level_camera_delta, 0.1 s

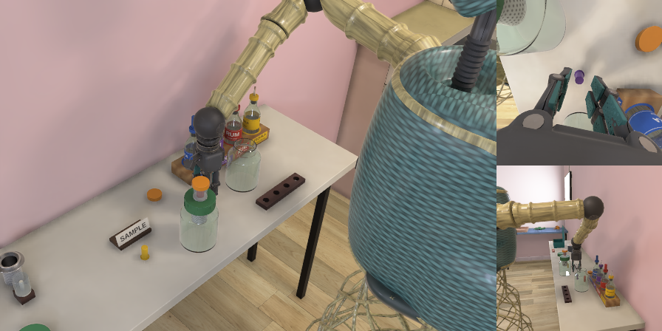R -32 1114 1247, 0 100 -1, -53 0 84, 37. Base. Camera 1197, 5 63 77, 100 -8 0

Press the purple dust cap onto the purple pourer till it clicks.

R500506500 B500500500
